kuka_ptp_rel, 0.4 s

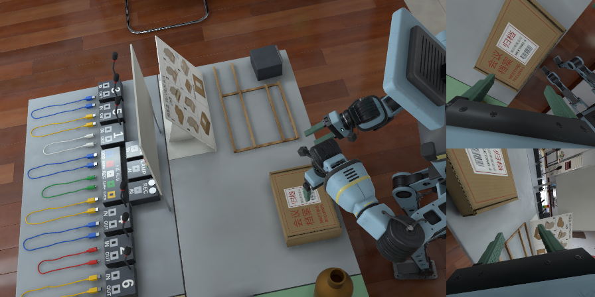R joints 62 0 -40 129 -8 -97 -64, 526 -21 934, 85 22 -48, 47 12 88, 70. L joints 147 42 -102 103 109 -91 5, 502 205 976, -1 0 -100, -81 -59 1, 104. Torso joints 331. Base. Camera 609 991 2407, 13 -54 -83, -99 -9 -10

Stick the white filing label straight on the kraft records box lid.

R: PTP_REL {A1 -0.01, A2 0.02, A3 0.05, A4 -0.04, A5 0.05, A6 0.05, A7 -0.01}
L: PTP_REL {A1 2.83, A2 2.56, A3 1.09, A4 0.45, A5 2.23, A6 -3.47, A7 6.09}
L: GRIP(110.0)
